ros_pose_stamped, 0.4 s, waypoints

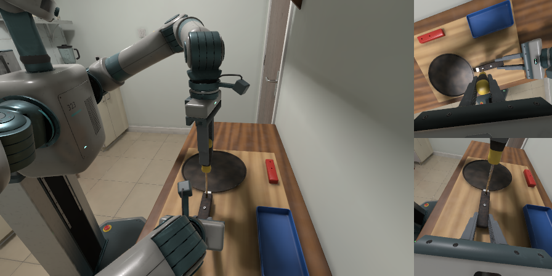R 473 -277 50, 19 68 -71, 96 -26 0, 29. L 498 -197 210, 0 0 -100, -41 -91 0, 29. Base. Camera 455 -623 505, 9 87 -49, 99 -12 -2
right_pose: {position: {x: 0.4732, y: -0.2766, z: 0.0498}, orientation: {x: -0.734, y: -0.560, z: -0.305, w: 0.233}}
right_gripper: {position: 0.0295}
left_pose: {position: {x: 0.4982, y: -0.1974, z: 0.2095}, orientation: {x: -0.978, y: 0.210, z: 0.002, w: 0.001}}
left_gripper: {position: 0.0287}
base: {forward: 0.0000, left: 0.0000, turn_left: 0.000}

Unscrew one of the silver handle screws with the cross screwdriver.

right_pose: {position: {x: 0.4734, y: -0.2763, z: 0.0496}, orientation: {x: -0.734, y: -0.561, z: -0.305, w: 0.233}}
right_gripper: {position: 0.0004}
left_pose: {position: {x: 0.4985, y: -0.1948, z: 0.2076}, orientation: {x: -0.956, y: -0.294, z: 0.002, w: 0.002}}
left_gripper: {position: 0.0001}
base: {forward: -0.0001, left: -0.0001, turn_left: 0.000}
